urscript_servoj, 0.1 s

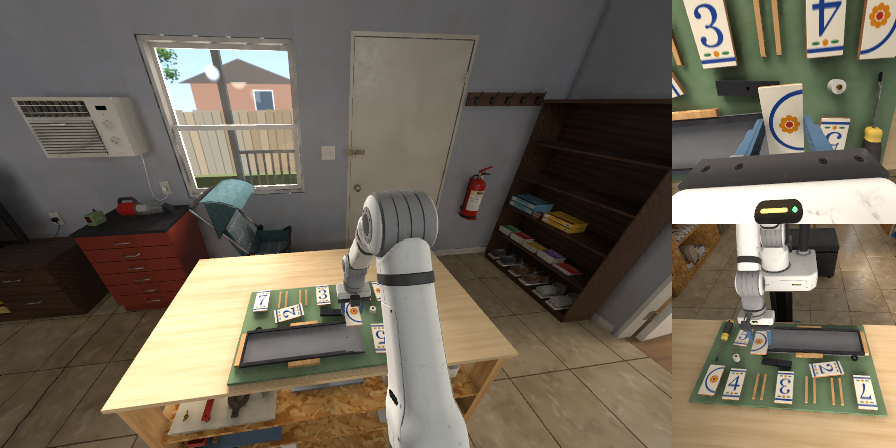R joints 1 31 113 0 32 1, 561 -9 83, 7 0 -100, -3 -100 0, 54. Torso joints 531. Camera 14 136 749, 87 -14 -48, -16 -99 0
servoj([0.0183, 0.5415, 1.9785, -0.0002, 0.5514, 0.0159])
rq_move(129)
set_torso([0.531])

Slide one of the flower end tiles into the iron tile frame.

servoj([0.0273, 0.4846, 2.1400, -0.0058, 0.4351, 0.0116])
rq_move(151)
